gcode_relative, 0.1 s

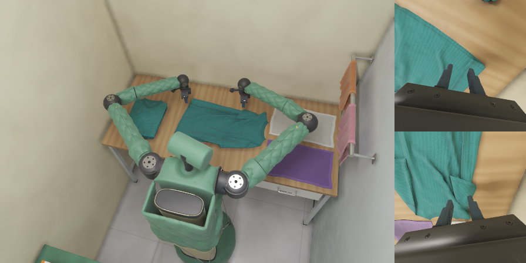R 797 -150 985, 0 0 -100, 97 24 0, 34. L 762 275 973, -1 0 -100, 97 24 -1, 36. Base. Camera -510 -339 2698, 49 22 -84, 27 -96 -10

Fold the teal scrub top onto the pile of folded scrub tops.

T1 G91 G1 X12.5 Y2.5 Z-9.4 A-0.3 B0.2 C-3.2 S34.4
T2 G91 G1 X11.0 Y1.3 Z-9.4 A-0.5 B0.0 C-2.7 S35.8
